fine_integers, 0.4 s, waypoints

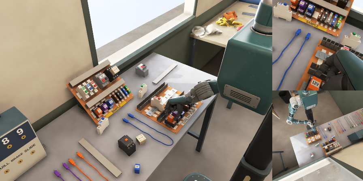R 317 -4 65, 1 32 -95, 100 2 2, 20, tips 16 23 124, 15 72 125, 7 44 65, -10 43 57, -22 41 51. Base. Camera -51 660 883, 51 -56 -65, -75 -66 -3
31672,-397,6544,-20330,-20737,-3500,1999,1583,2269,12438,1514,7150,12548,664,4387,6532,-973,4268,5667,-2182,4142,5135,0,0,0

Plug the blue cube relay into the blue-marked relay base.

31120,4421,10250,-16875,-24016,-2333,2153,1486,2086,12437,1517,7191,12546,663,4366,7307,-969,4013,6485,-2154,3895,5841,-66,-104,-6
